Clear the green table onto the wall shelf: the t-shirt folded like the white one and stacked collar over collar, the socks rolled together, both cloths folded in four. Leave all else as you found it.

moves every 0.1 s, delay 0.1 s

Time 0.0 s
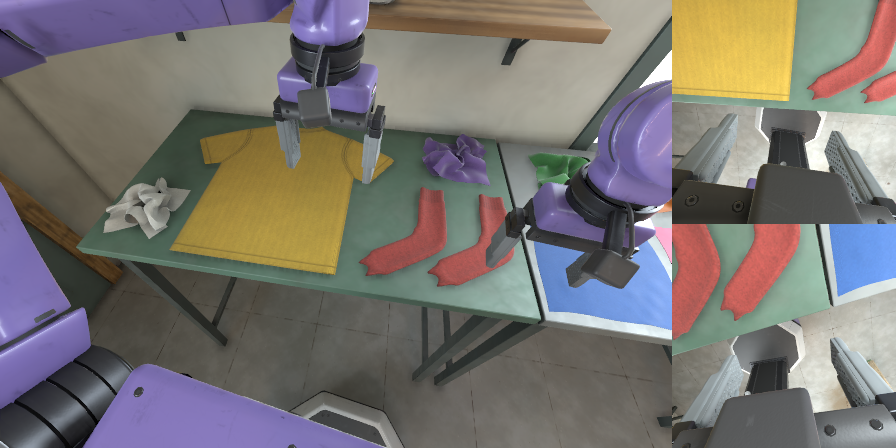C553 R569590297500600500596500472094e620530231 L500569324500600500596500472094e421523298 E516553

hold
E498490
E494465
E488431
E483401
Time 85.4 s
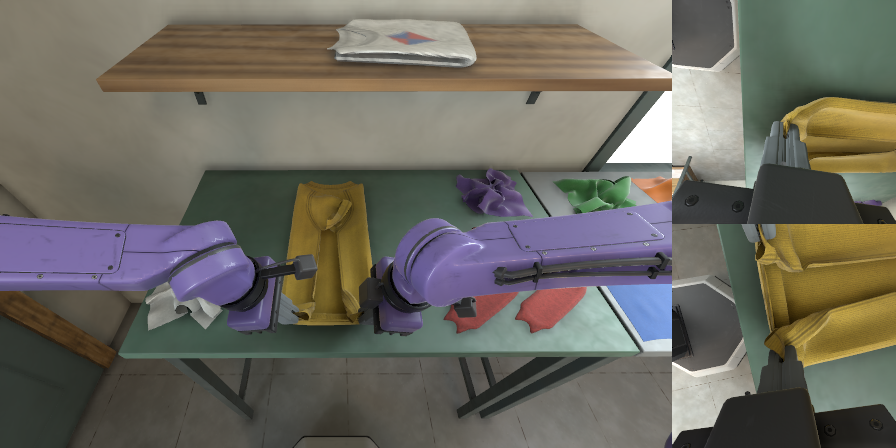C548 R515616303473595517500482598004e611546281 L483616304531594516501483598004e388542271 E500548

R501471527512500500500 L500471526512500500500
R500473529512500500500 L500473528512500500500
R500475530512500500500 L501475529512500500500
R500478531512500500500 L501478530512500500500
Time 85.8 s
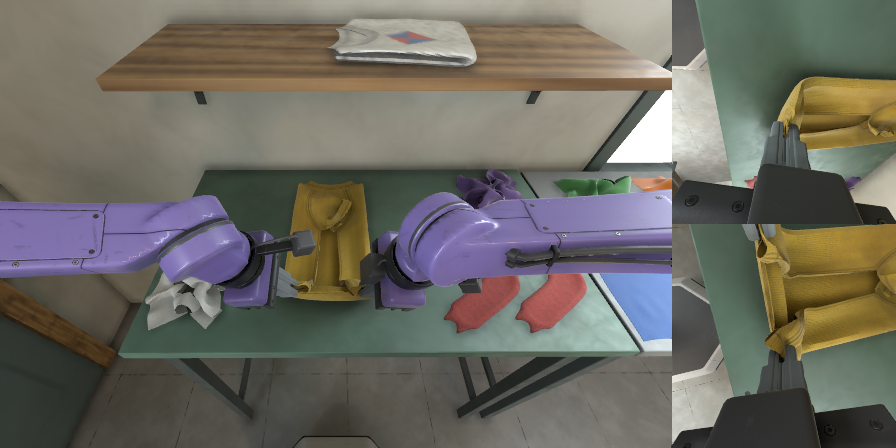C548 R515607311473592528500470596003e611544279 L483607312531591528501470596004e389540269 E500548

R501481530512500500500 L500481530512500500500
R501487522 L500487522
R500492513 L500492513
hold
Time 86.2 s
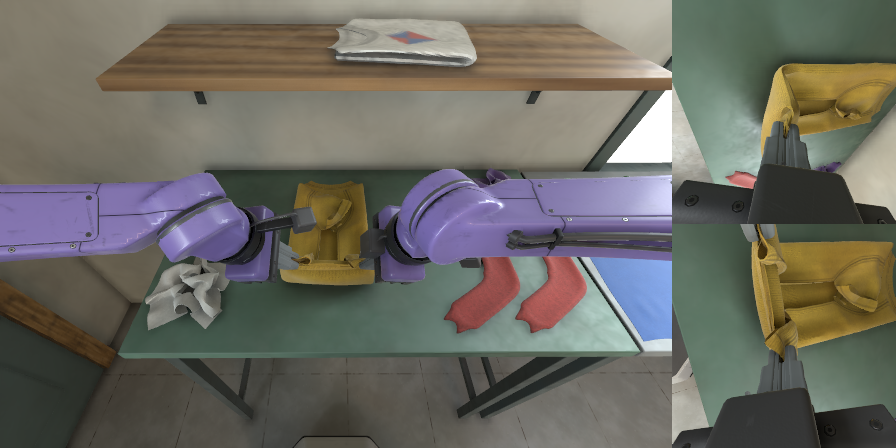C549 R515602320473588538500460592003e611542279 L483602320531587538501460592004e389538269 E500548

R500498502502500500500
L500499500501500500500
L500500500
hold
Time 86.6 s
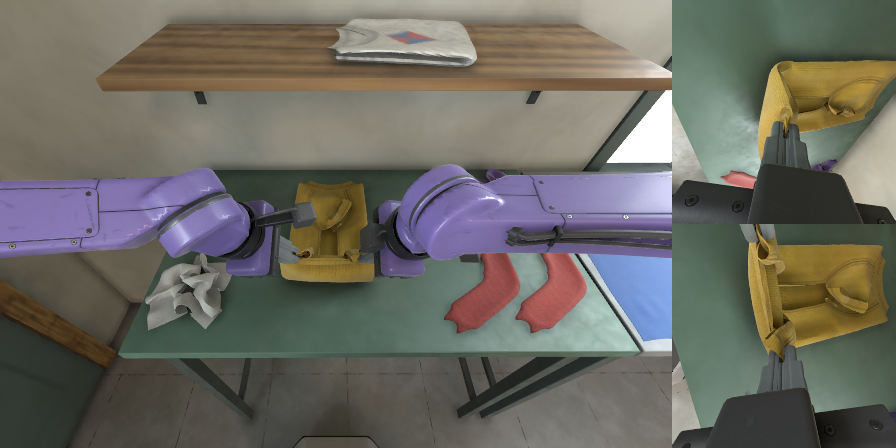C548 R515601321473588540500459591003e611542279 L483601321531587539501459591004e390538269 E500548

hold
R500495510504500500500e500503502 L500494511504499500500
R500489520507500500500e499502503 L500487521508499500500
R500485530510500500500e498501503 L500483530511499500500
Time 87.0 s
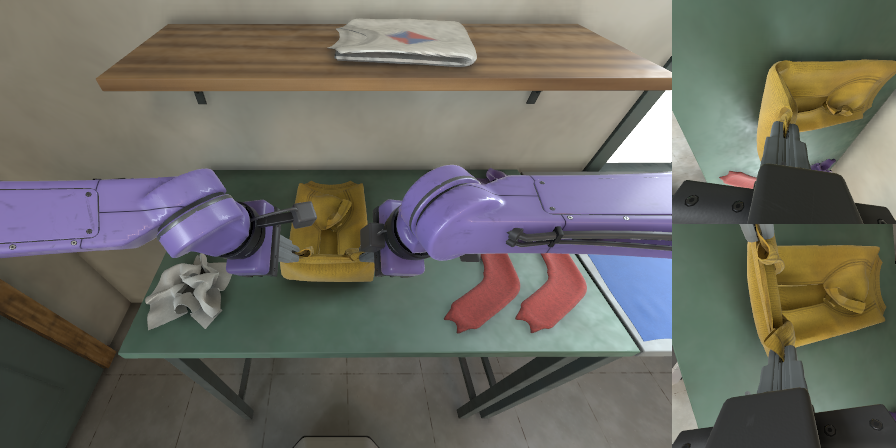C548 R515600322473587541500457590003e611542279 L483601322531586540501457590004e390538269 E500548

R501484534512500500500e498501503 L500483534513500500500
R501485536513500500500e497502504 L500485536513500500500
R501486537513501500500e497503505 L500486537513500500500
R500488537514501500500 L500488538513500500500
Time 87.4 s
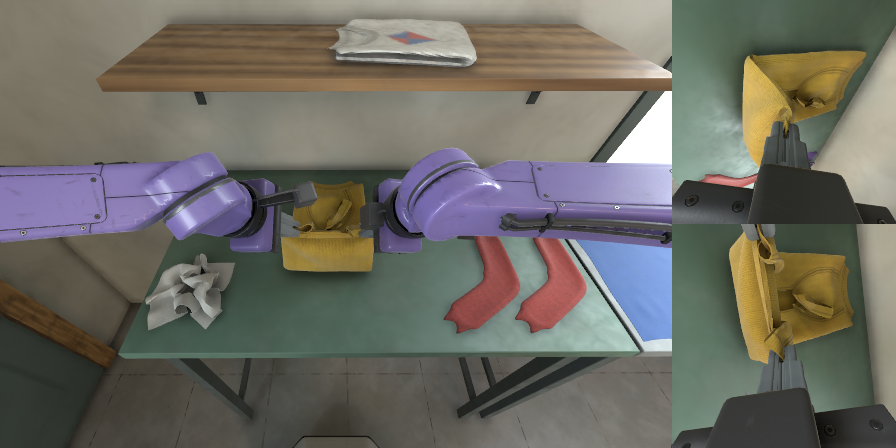C548 R515596332473581551500447585003e610543280 L483596333531580551500446584004e391537270 E500548

R500491537513500500500 L500491537513500500500
R500494537512500500500 L500494537512500500500
R501497536510500500500 L500497536511500499500
R501501537508500500500 L500501536508500500500
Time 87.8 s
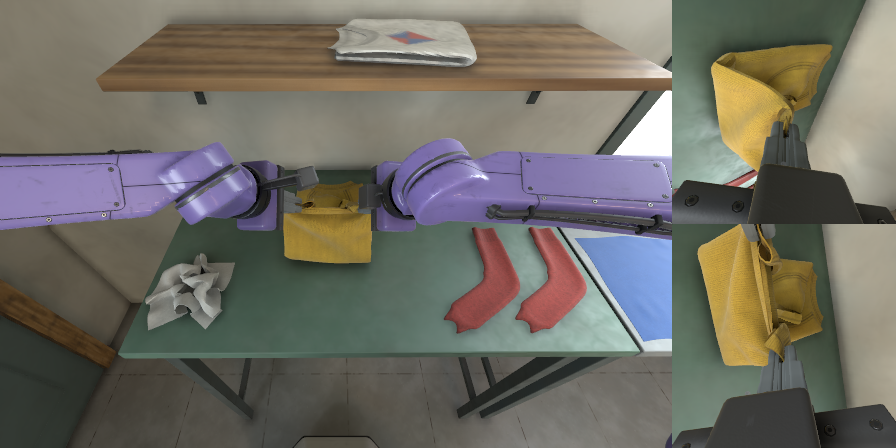C548 R515593344473574561500436577003e609544282 L483593344531573561500436577004e393536272 E500548

R501504537507500500500e494510511 L501504537507500500500
R501508537505500500500e493512513 L501507537505500500500
R501510536505500500500 L501510537504500500500
R501513536504500500500 L500512536504500500500
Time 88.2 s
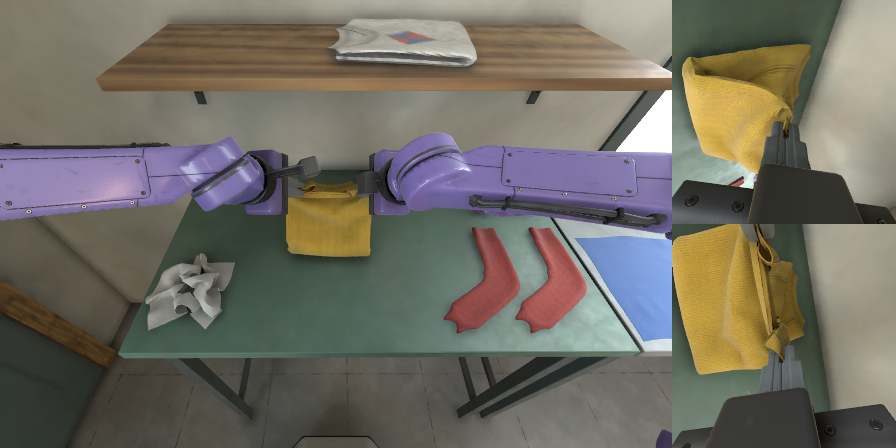C549 R515595357473569567500431572003e606547286 L483595357531569566500431572004e397538278 E500548

R500514536504500500500 L500514536504500500500
R500516536504500500500 L499516536505500499500
R501517535504500500500 L500517535
R501517534504500500500e490515513 L500517535504500500500
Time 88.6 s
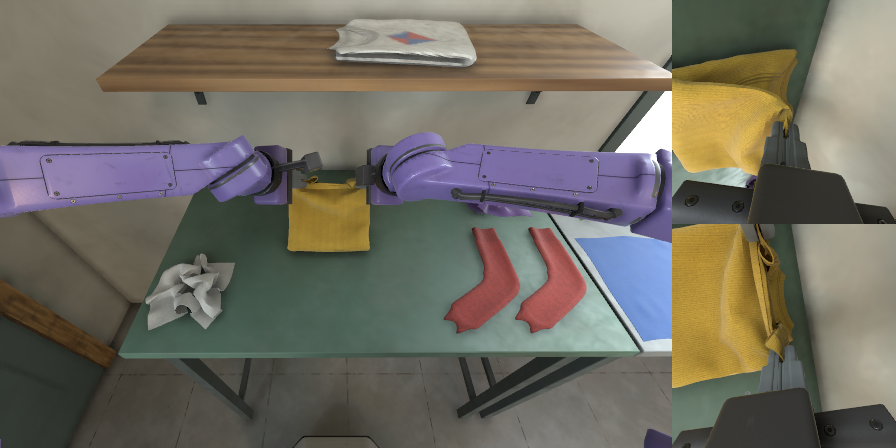C548 R515599367473567569500428570003e604550289 L484599367531566568500428569004e400540282 E500548

R501517534e490516513 L500517534
R500518533501500500500 L500518533501499500500
R501519533499500501500 L500519532499500500500
R500521532497500501500 L500521532497500500500
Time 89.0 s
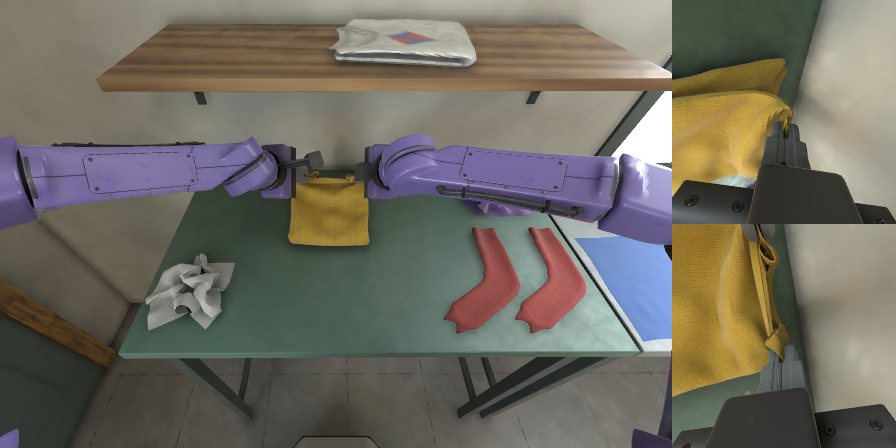C548 R515605378473566570500427568003e599555294 L483605379531565570500427568004e405545289 E500548

R501523531496500500500 L500522531496500500500
R500524529496500500500 L501524529496500500500
R501525527496500500500 L500525527496500500500
R500525523495500500500e484516511 L500524523495500499500
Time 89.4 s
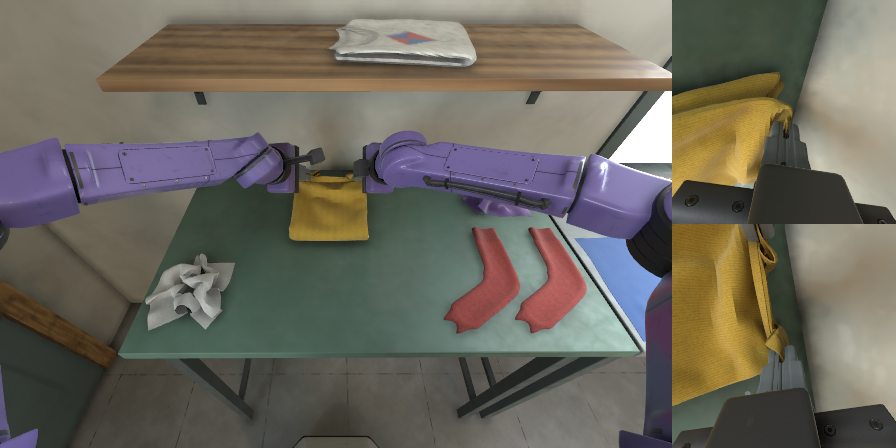C549 R515611387473569568500430571003e595557297 L484611387531568567501430571004e409548293 E500548

R500524519494500500500e485516510 L500523519494500500500
R500520514494500500500 L500519515494500500500
R500516511 L500516511495500500500
R500510507497500500500 L500510506
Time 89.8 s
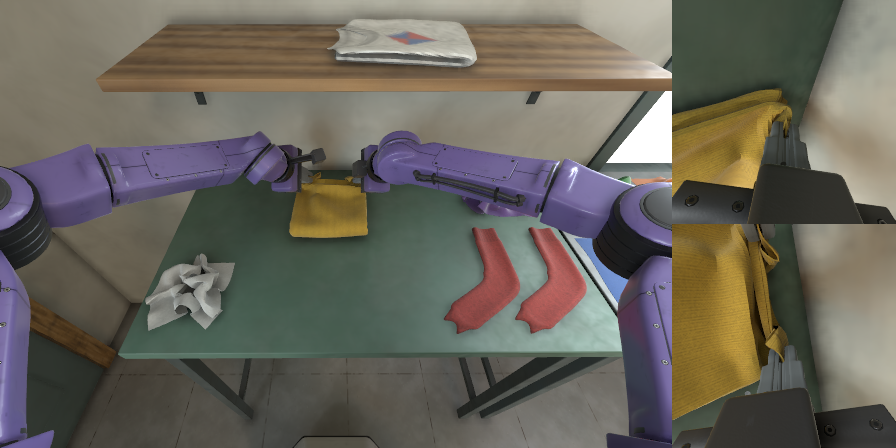C549 R515619393473573563500435576003e589563301 L484619393531572562500435576004e415555298 E500548

L500505503
hold
hold
L500500500
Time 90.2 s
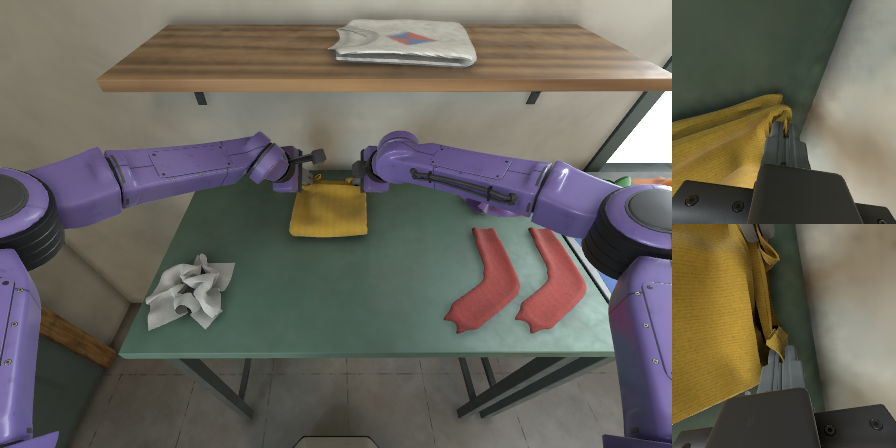C548 R515620394473574562500436577003e588564302 L484620394531573561500436577004e415556299 E500548

hold
R500500499
R500497496501500500500 L500497497
R501493493 L500493493501500500500
R501487488503500500500 L499487488502500500500
R501483484503500500500 L499483483503500500500
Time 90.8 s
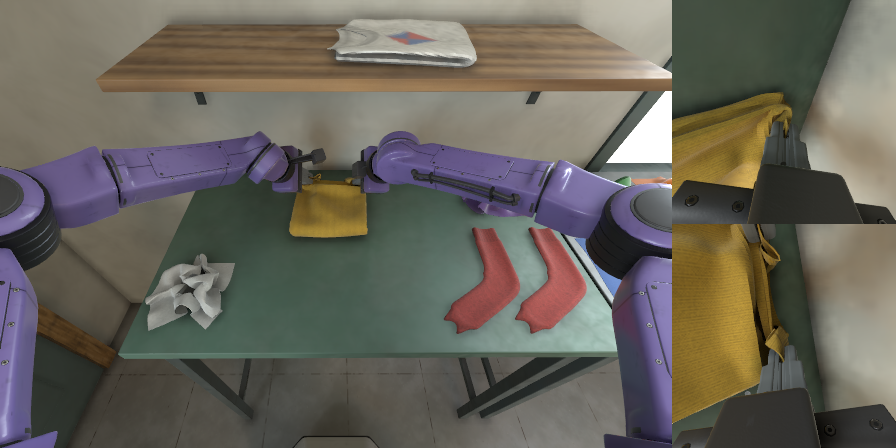C549 R515619392473573562500435576003e590562301 L484619393531572562500435576004e414555297 E500548

R500480480504500500500 L499479480504500500500
R500478478504500500500 L500478478504500500500
R500479476504500500500e517489489 L500479476504500500500
R500479474 L500479475
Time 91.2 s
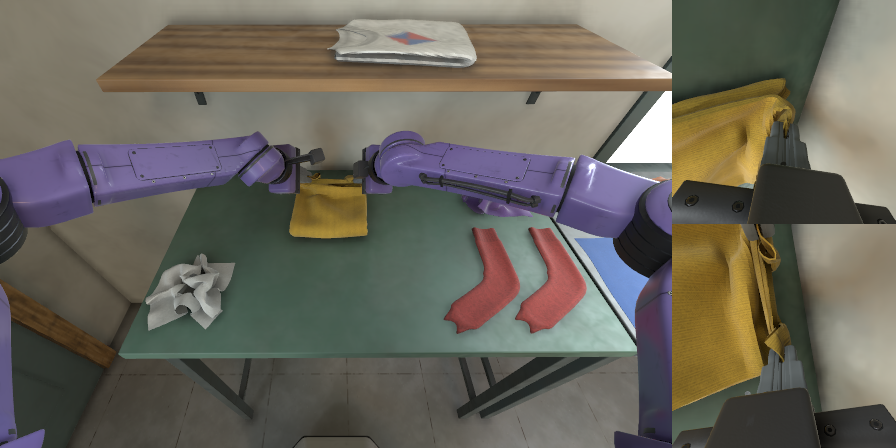C548 R515612386473570566500432573003e594558298 L483612386531570565500432573004e410549294 E500548

R500479472502500500500 L500479472
R500478469 L500478469
R499477467 L500478466
R500478465 L500478465
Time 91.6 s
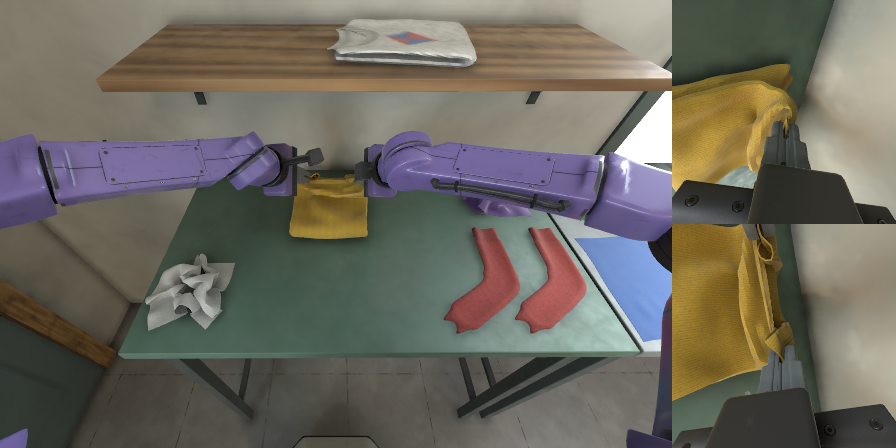C549 R516606377473569567500430572003e599554294 L484606377531569566500431572004e405544288 E500548

R499480466e513489487 L499480466
R500482469 L500482469
R500485474 L500485474
R500488480 L500488480
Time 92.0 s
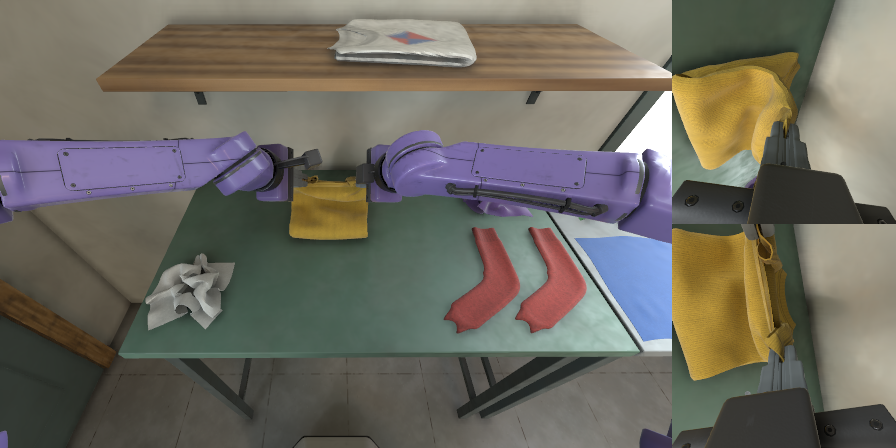C548 R515600367473569567500430572003e603550290 L483600367531569566500431572004e401540283 E500548

R500494489 L500494489
R500500499499500500500 L500500499
R500507511 L500507511499500500500
R500513520498500500500 L500513520
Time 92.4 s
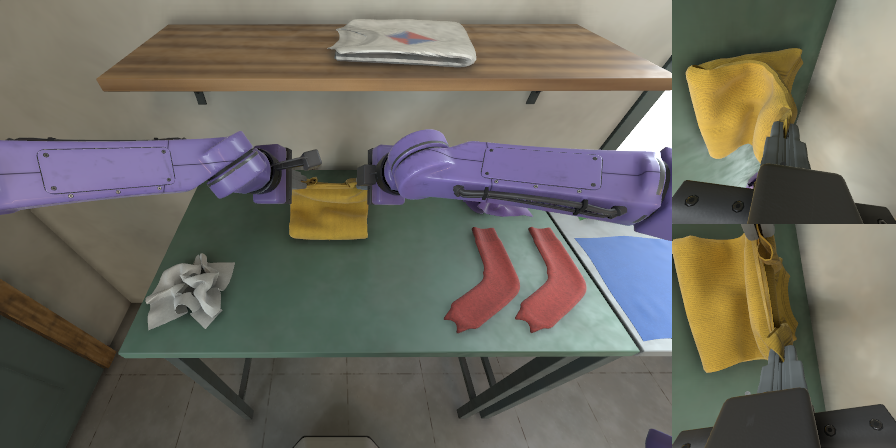C548 R515599365473570566500431572003e604549289 L483599366531569565500431572004e401539282 E500548

R500519527 L500519527498500500500
R500522531498500500500e488514514 L500522530498500500500
R500523530498500500500e488516514 L500523530497500500500
R501524528497500500500 L500523528497500500500
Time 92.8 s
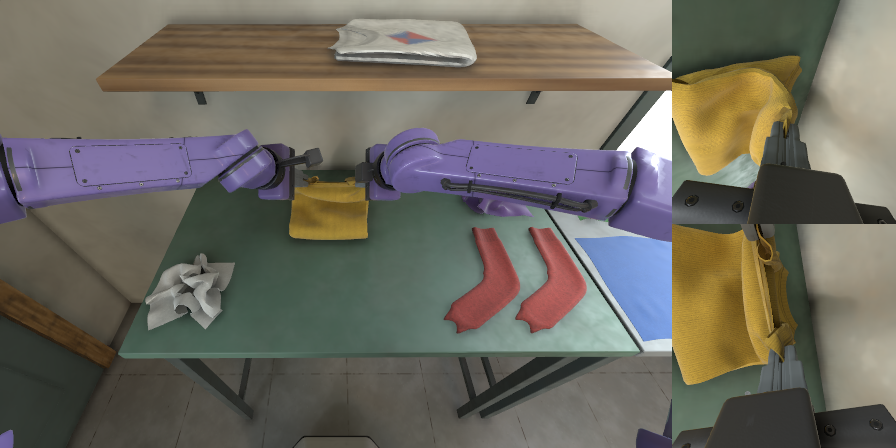C549 R515605374473571565500433574003e600553293 L483605374531571563500433574004e405543287 E500548

R500524524495500501500 L500524525495500500500
R500524522493501501500 L500524522493499500500
R500524519492500500500 L500524519492499500500
R500524517492500500500 L500524517492500500500
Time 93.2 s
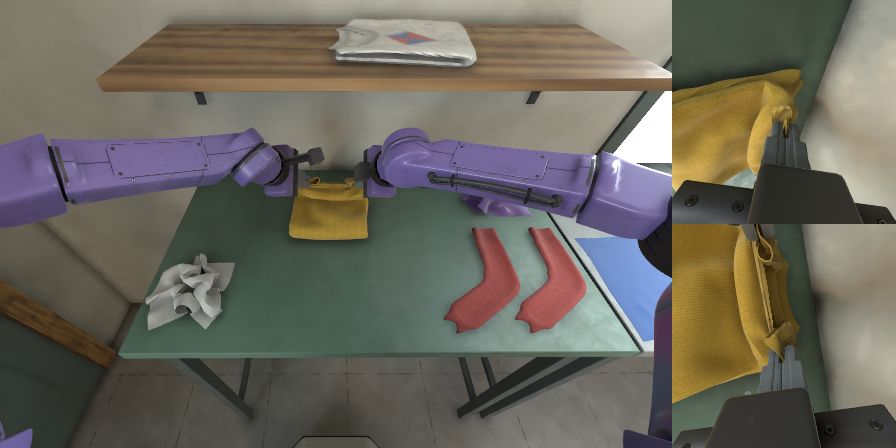C548 R515611380473575561501437578003e597556296 L483611381531574560500437578004e408547291 E500548

R501521514493500500500 L500522514493500500500
R500517511494500500500 L500518511494500500500
R501511507
R500506503
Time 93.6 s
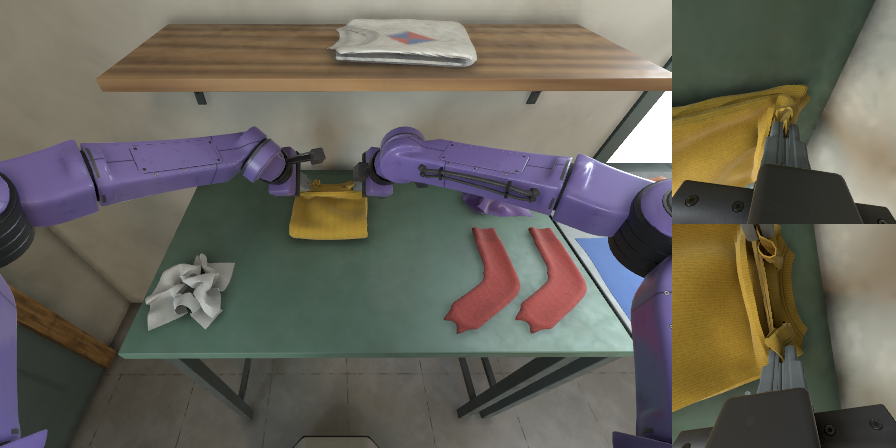C549 R515618385473579554500444583003e592560299 L484618385531579554500444583004e412552296 E500548

L500502500
hold
hold
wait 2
R500500506 L500501506
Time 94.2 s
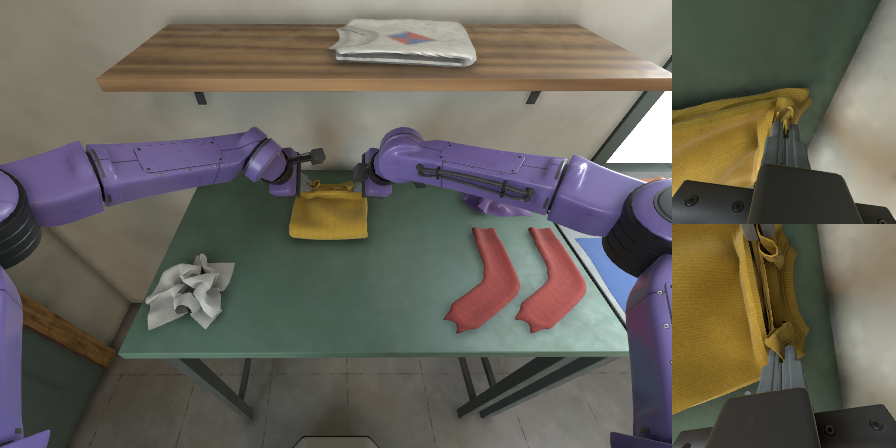C549 R515619385473580554500444583003e591560300 L484619386531579553500444583004e413553296 E500548

R500500512500500500516 L500501512500500500517
R500499515e491506505 L501500515
R500497514500500500507e493506504 L501497514501501500518
R501490508504500500500 L500489508505501500500
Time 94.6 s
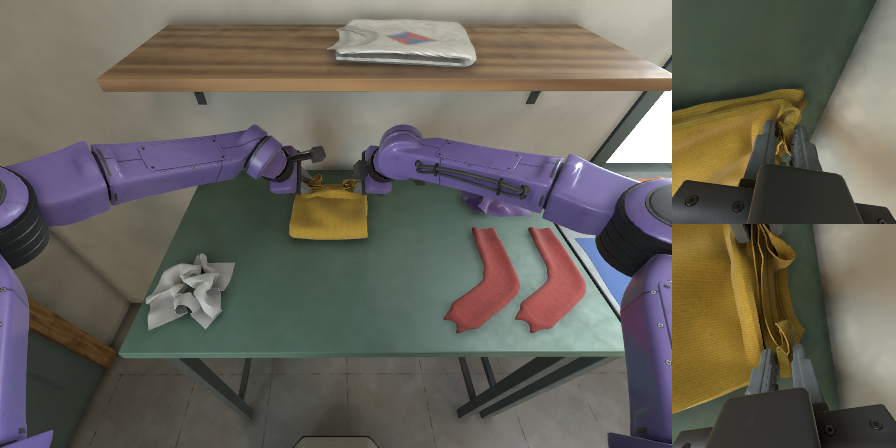C549 R515619389473580554500444583025e589561301 L484619389531579553500444583025e415554298 E500548

R502483502509500500500 L499482502509500500503
R502480495511500501500 L498480495511499501500
R501482490511499501506 L498482490510498502504
R499487483506498503500 L497487484506497504500
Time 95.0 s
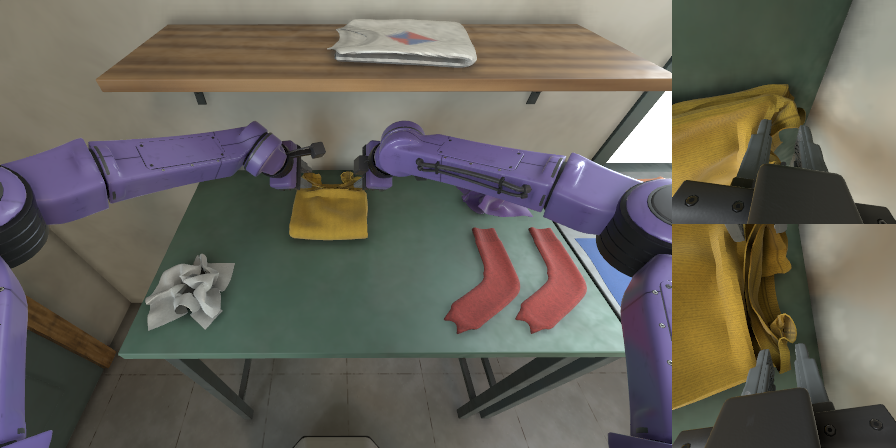C549 R516615390473576559500439579025e591560300 L483615390531575558500439579027e413552296 E500548

R498491478502497504504 L497492478502496506504
R496494471499497504500 L497495471499494507500
R495495466497496504504e519498489 L497496466497494508503
R495497464497496504500 L496497464497493508500
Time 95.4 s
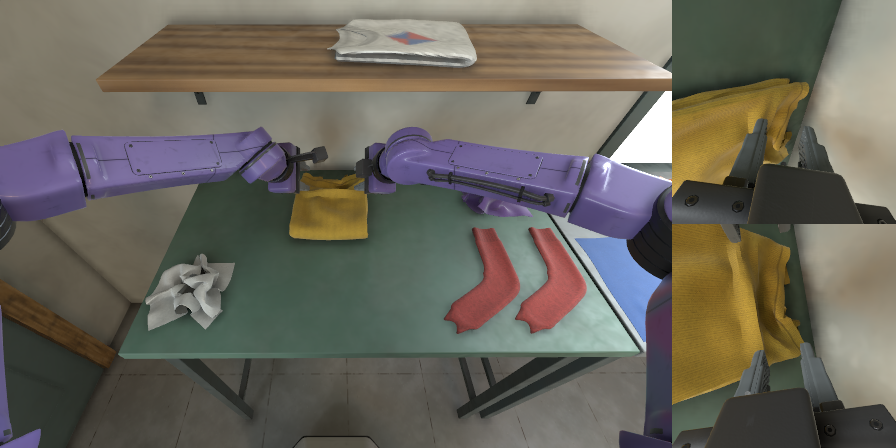C549 R515612382468572562501435576039e598557296 L482612383523574563501435576039e412544292 E500548

R495498463496496505500 L496498463496493508500
R495499465494496505500 L497500465494493508500
R496500468492497505500 L497500467492494509500
R497502470489497505500 L498503470489495509500
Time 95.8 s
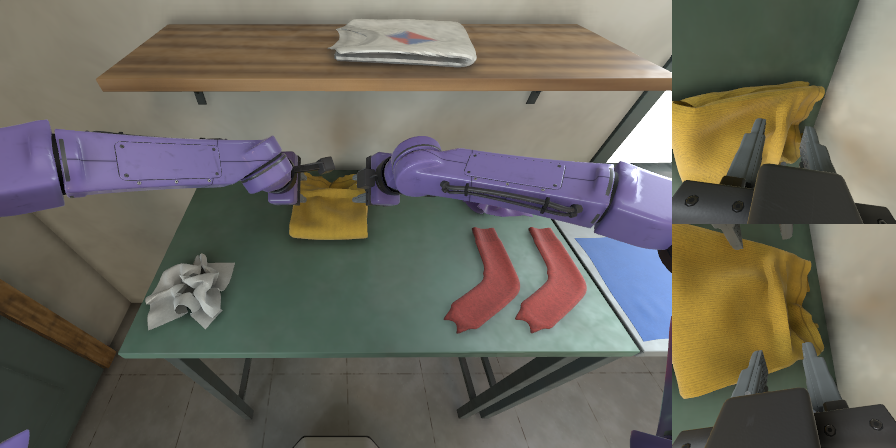C548 R514611371462573557501439579039e603557292 L481611372513578561500439579038e413538289 E500548

R497505472488497505500 L498505471488495509500
R497507473486497505500e508506496 L498508473486495509500
R497509474486497505500 L499509473486495508500
R497511475486497505500 L499511474486495508500
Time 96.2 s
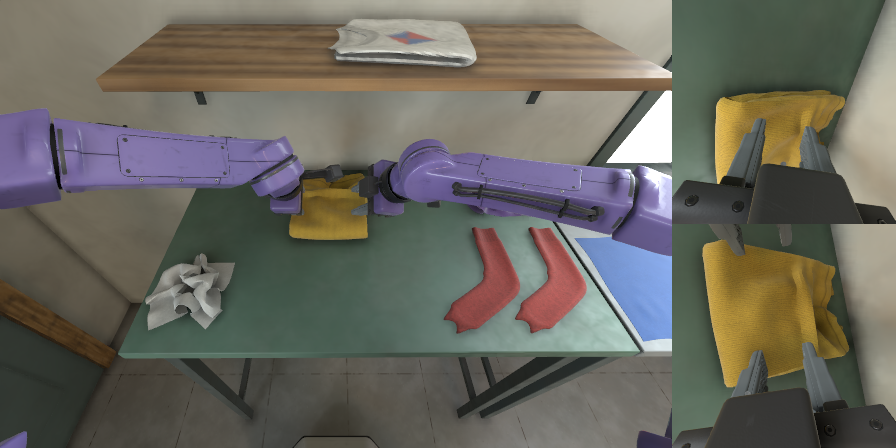C548 R513612363457577546501449586039e606558291 L481612363502586551501449586038e417534288 E500548

R497511476486497505500 L499512476486496508500
R498511479488497504500 L499512480488496507500
R499509484490498503500 L499510484490497506500
R499507490 L500507489493498504500
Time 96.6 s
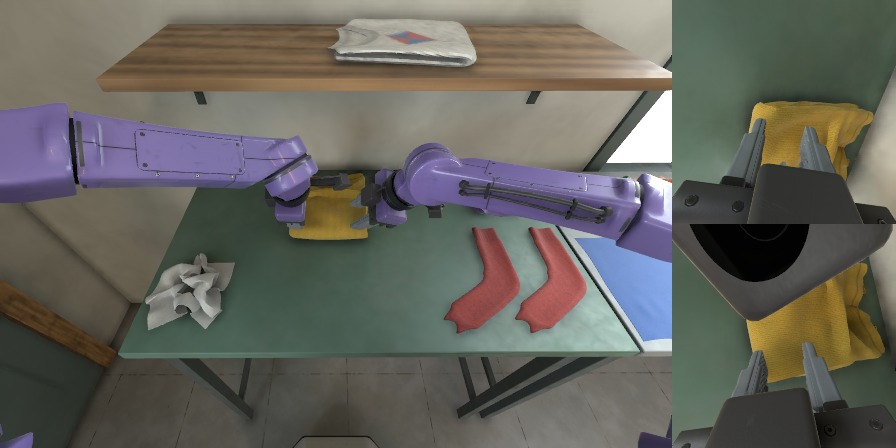C548 R512615355452581534501462592039e608560290 L480616356493592538501462592038e422534290 E500548

hold
hold
R500500499
hold
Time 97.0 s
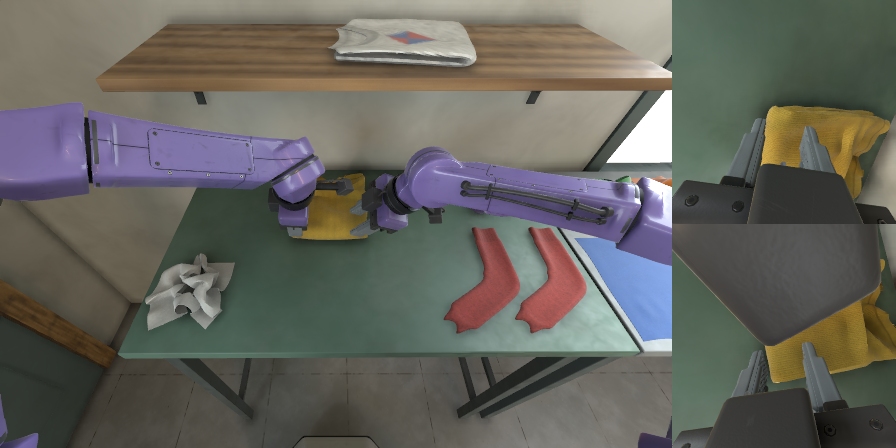C548 R512617354451581530501466594039e608560290 L481617354490594534501466594038e423534290 E500548

hold
R500502500498500500500 L500503501498500499500
R501507501494500501500 L501506503495501498500
R501512502491500501500 L502509505492501496500
R501515503489500501500 L502512506490501495500
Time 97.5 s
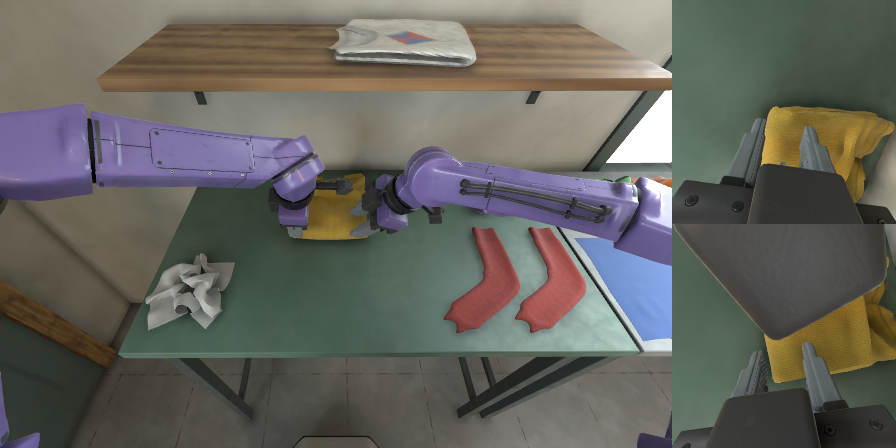C548 R512618354450583526501470595039e607561291 L481619354491595530500470595038e423536291 E500548

R501516502489500500500 L502514505490501495500
R500516502490500500500 L501512504491501496500
R500516501492500500500 L500512502492501498500
R500517501494500500500 L500513501493501499500
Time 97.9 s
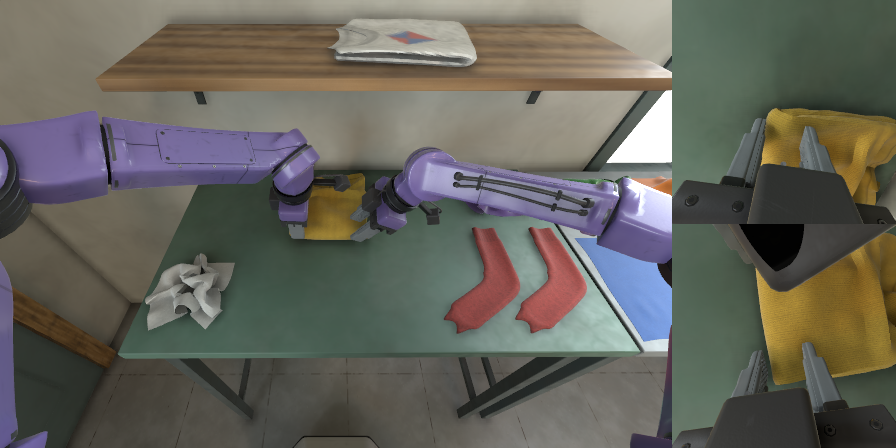C549 R512623354450585518501480598039e605563292 L481622356496598521500479598038e422539293 E500548

R500515501495500500500 L500513500
R500512500 L500511500497500500500
R500508500 L500507500
L500505500
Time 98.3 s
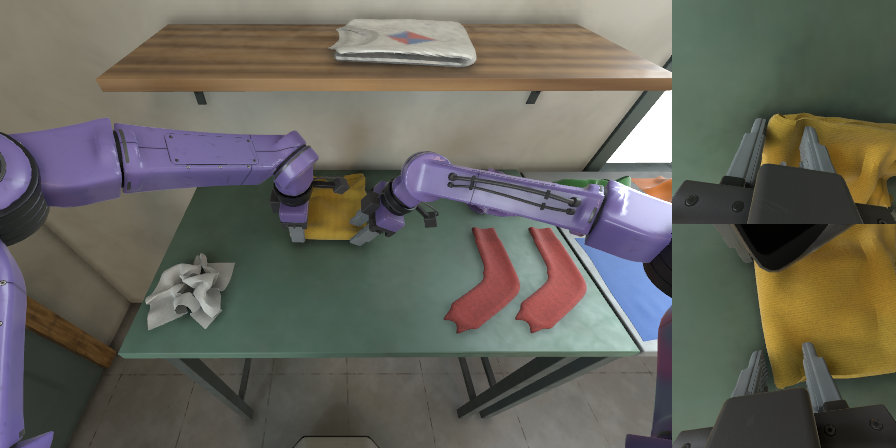C548 R512626355450585514501484599039e604565294 L481626356496599516501484599038e423542296 E500548

R501505499 L500504501
R501504499
hold
R500503499
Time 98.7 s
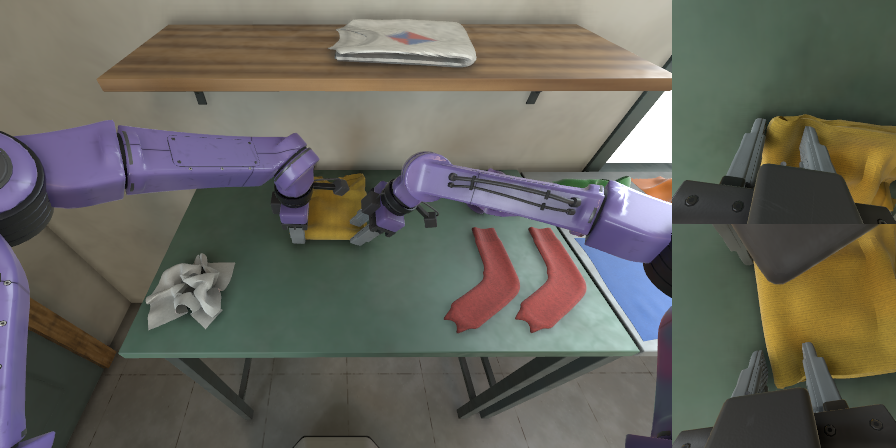C548 R513626355450585514501484599039e604565294 L481627356496599516500484599038e424543296 E500548

L500501500
R500503500
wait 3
R500503500499500500485 L500501501500500500486
hold
hold
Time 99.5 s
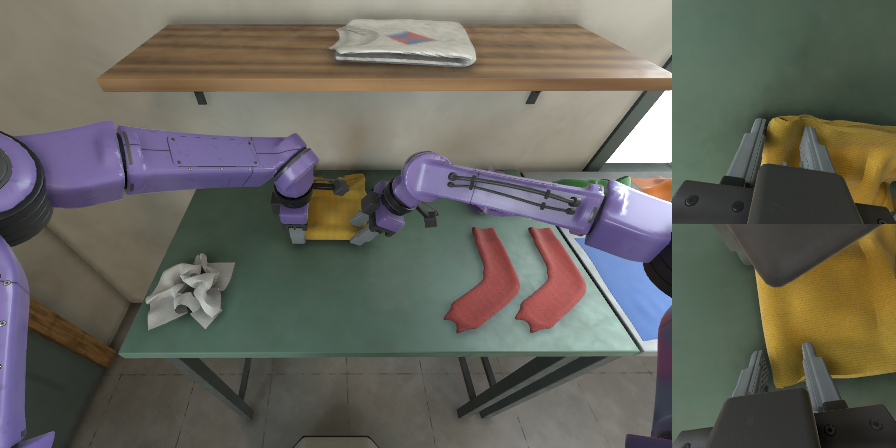C548 R512626355450585514501484599025e603565294 L481627356496599516501484599025e423543296 E500548

L500502500499500500497
hold
R500503499 L500503500
R500503499499500500490 L500503501500500500490
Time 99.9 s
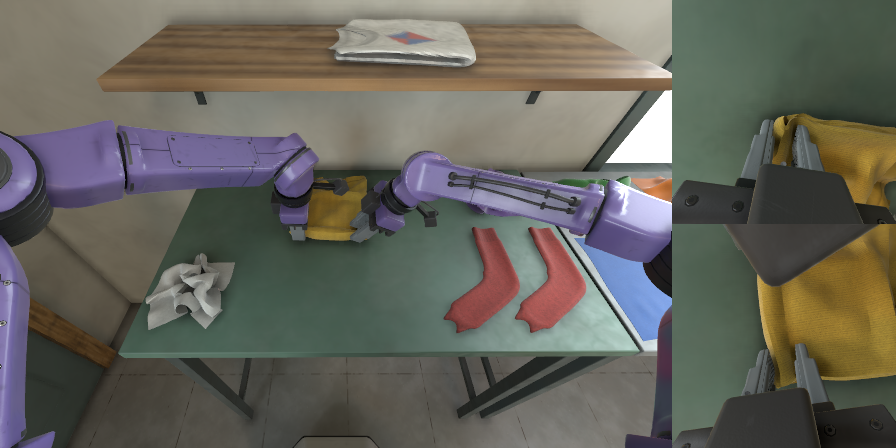C548 R512626355449585514501484599025e603565294 L481627356496599516501484599023e423543296 E500548

R500503499499500500490 L500503501500500500490
R501504500499500499492 L500503500500500500493
R501504500499500499492 L500503500499500500493
R501504500500500499495
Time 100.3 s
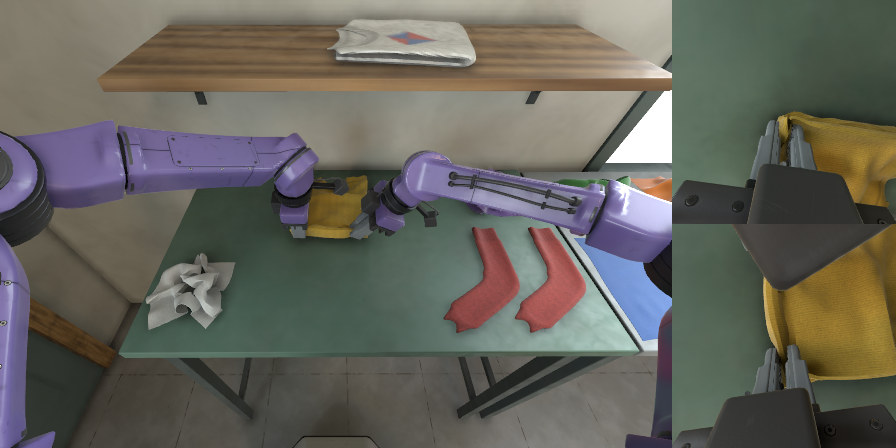C548 R512626355449585514501484599010e603564295 L481627356497599516500484599009e423543296 E500548

R501504500500500499495
hold
R501503500
R501503500499500500500
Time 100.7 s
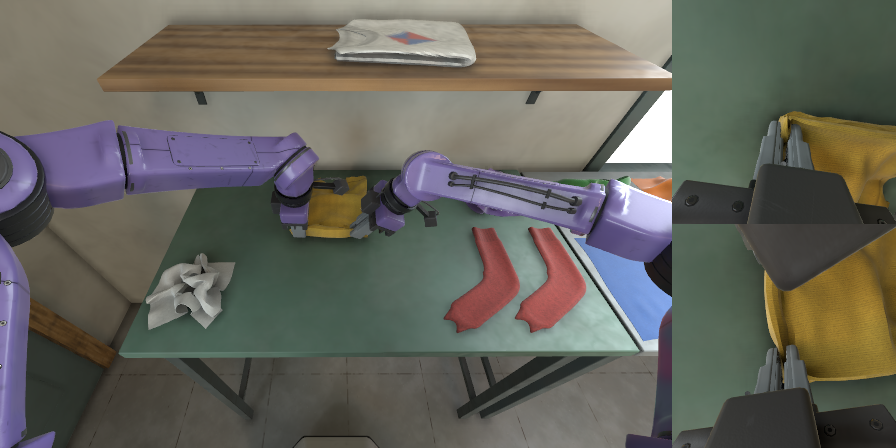C548 R512625355450585514501484599007e604564294 L481627356497599516500484599009e424543296 E500548

hold
hold
hold
hold
hold
hold
hold
hold
hold
hold
hold
hold
hold
hold
hold
hold
R501503500
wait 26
R500500498501500499500 L499499497501500500500
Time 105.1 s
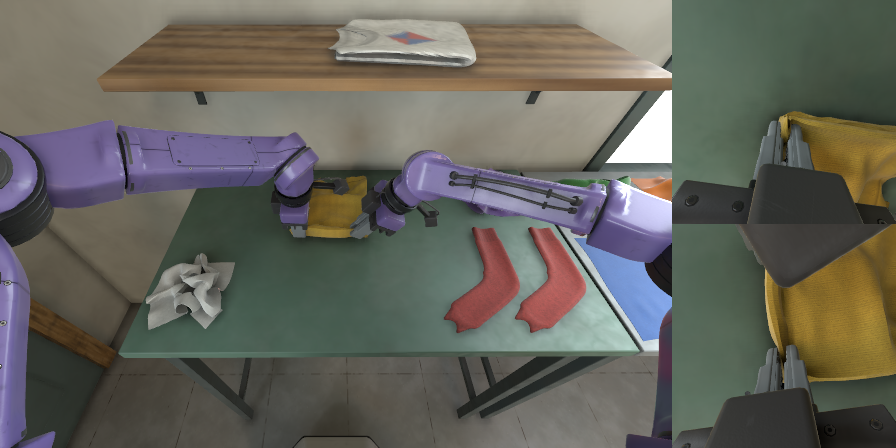C548 R512625355449585514501484599007e604564294 L481627356497599516500484599009e423543296 E500548

R500497495502500499500 L499496493502500500500
R500492491504500500500 L498491488504500500500
R499487487505499500500 L498486484506500500500
R498482482507499501500 L498480479507500501500
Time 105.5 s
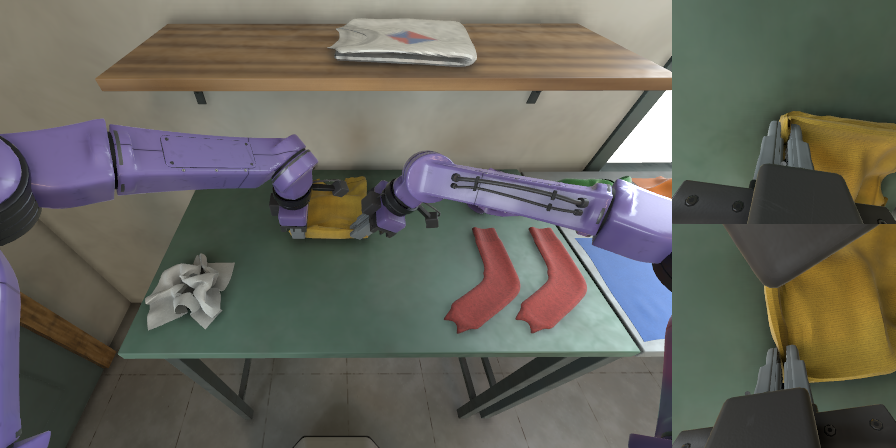C549 R512624353449585516501482598007e605563293 L481625353497598518500482598008e422542295 E500548

R498478478507499501500 L498477475508500501500
R497476475507499502500 L497475472508500501500
R497474473507499502500 L496474470508500502500
R496473471507499502500 L495473469508500502500
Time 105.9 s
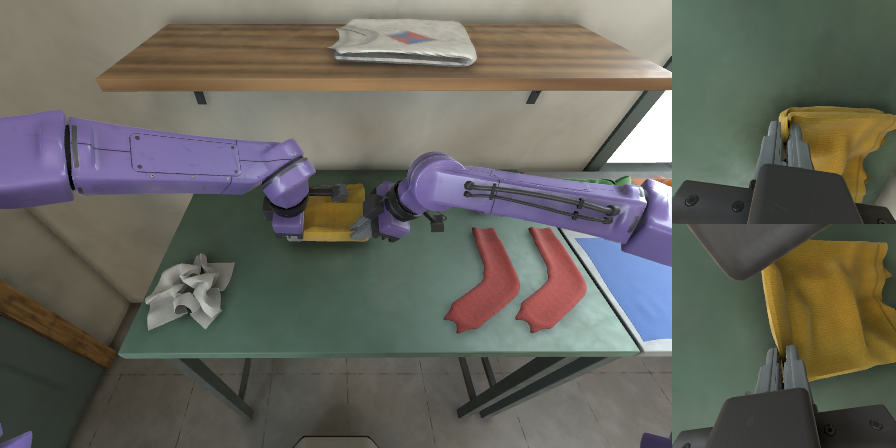C549 R511617345448582522500474597007e610559288 L480617345496596528501472596008e416534288 E500548

R495473471506499502500e514491484 L495473470508499502500
R495472472505500503500 L495472474507500502500
R495471474504501503500 L495471478507501502500
R495469477501503503500 L495470483506503502500
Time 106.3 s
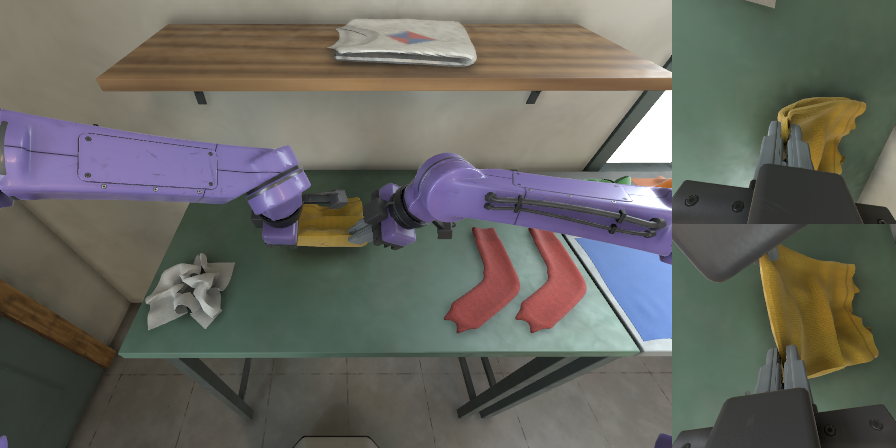C548 R510609338446580527500468595007e613556284 L479610337494593535501465594008e414529282 E500548

R494468478499505503500 L495468486505505502500
R494467480497507504500 L494467488504507502500
R493466481496508504500 L494465490504508502500
R493464482495508504500 L494464491504508502500
